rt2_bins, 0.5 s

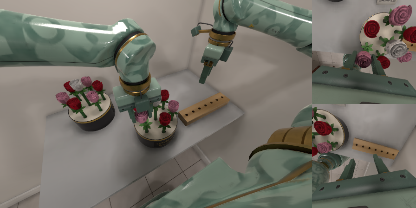R 394 -380 244, 0 2 -100, 47 -88 -2, 54. L 368 -99 205, -1 0 -100, -11 -99 0, 42. Base. Camera 160 -38 508, 57 -31 -76, -48 -88 0

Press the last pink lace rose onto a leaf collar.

0 128 128 128 128 128 128 129 129 124 122 128 128 128 167 128 128 128
